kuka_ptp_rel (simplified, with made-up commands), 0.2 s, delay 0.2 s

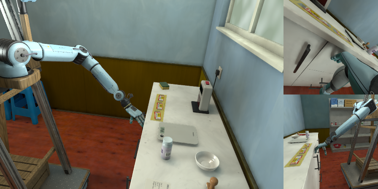R joints -73 99 -51 84 -112 -4 -149, 775 245 136, 16 -6 -98, 93 -34 17, 96, tips 15 -12 123, 20 104 125, 4 107 125, -12 106 122, -28 104 102. Torso joints 785. Camera 913 -879 925, -10 89 -44, 99 14 6

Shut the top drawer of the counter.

PTP_REL {A1 -0.42, A2 -0.92, A3 1.02, A4 1.30, A5 -0.08, A6 1.00, A7 -0.46}
SET_middle({middle_x 0.3, middle_y -1.1, middle_z 0.5})
